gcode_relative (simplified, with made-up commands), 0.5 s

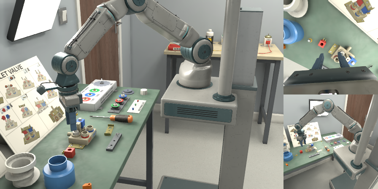R 441 470 104, -1 0 -100, 68 -73 0, 46. Base. Camera -77 1350 603, 26 -90 -36, -96 -28 0

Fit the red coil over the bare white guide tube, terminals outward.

G91 G1 X-6.4 Y36.1 Z-38.9 A-0.2 B-0.2 C-31.3 S46.2
